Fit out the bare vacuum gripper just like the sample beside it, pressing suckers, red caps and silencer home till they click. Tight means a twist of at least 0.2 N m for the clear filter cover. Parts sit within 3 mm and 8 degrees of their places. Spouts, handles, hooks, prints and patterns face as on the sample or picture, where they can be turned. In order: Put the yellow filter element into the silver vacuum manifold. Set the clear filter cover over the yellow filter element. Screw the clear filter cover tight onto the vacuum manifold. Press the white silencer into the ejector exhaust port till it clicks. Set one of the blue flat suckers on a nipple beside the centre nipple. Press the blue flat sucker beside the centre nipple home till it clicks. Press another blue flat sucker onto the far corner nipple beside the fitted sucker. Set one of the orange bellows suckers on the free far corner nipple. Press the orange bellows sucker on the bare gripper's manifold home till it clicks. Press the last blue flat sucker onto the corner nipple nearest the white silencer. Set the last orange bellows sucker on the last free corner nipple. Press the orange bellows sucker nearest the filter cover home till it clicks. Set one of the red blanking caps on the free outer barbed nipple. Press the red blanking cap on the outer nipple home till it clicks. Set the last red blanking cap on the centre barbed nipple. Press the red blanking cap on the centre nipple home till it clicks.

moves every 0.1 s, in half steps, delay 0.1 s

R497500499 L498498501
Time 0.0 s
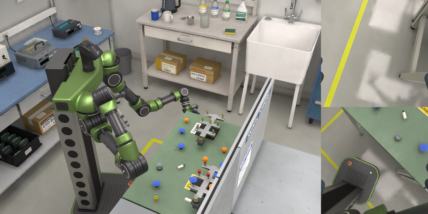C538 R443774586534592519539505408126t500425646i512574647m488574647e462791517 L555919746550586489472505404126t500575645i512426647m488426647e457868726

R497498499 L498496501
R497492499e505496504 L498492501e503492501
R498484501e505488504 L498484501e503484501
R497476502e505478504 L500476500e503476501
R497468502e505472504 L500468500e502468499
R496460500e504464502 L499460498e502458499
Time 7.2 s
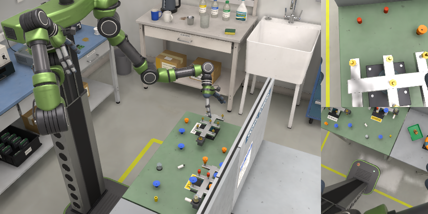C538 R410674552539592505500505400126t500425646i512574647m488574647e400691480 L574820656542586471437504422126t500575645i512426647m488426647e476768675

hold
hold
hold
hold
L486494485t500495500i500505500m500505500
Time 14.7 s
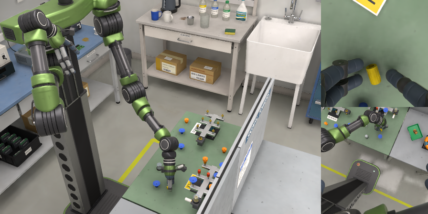C538 R409674551539592505500505400126t500425646i512574647m488574647e400691480 L503857543502600500496500400029t500523645i512478646m488478646e458766626

L499502503
hold
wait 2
Lt500496500i500505500m500505500
hold
Lt500495500
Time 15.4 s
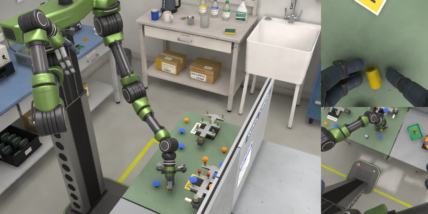C538 R409674551539592505500505400126t500425646i512574647m488574647e400691480 L503859543502600500496500400025t500522645i512479647m488479647e458765625

Lt500495500i500505500m500505500
Lt500496500i500505500m500505500
Lt500496500i500505500m500505500
Lt500495500i500505500m500505500
Li500505500m500505500
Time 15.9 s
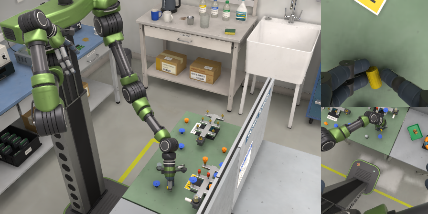C538 R409674551539592505500505400126t500425646i512574647m488574647e400691480 L503859543502600500496500400013t500516645i512486647m488486647e458765625

Lt500501500i500505500m500501500
Lt500501500i500505500
Li500505500m500500499
Lt500499500i500501500m500502500
Lt500495499i500501499m500504499
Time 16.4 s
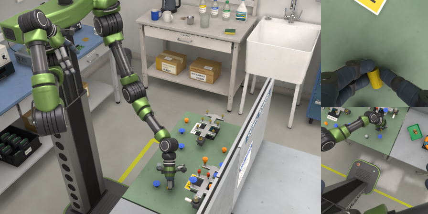C538 R409674551539592505500505400126t500425646i512574647m488574647e400691480 L503859543502600500496500400009t500515646i512492647m488487647e458765625

Lt500494497i500502498m500506498
Lt500496499i500501499m500504499
Li500502499m500505498
Lt500496499m500506498
Lt500495498
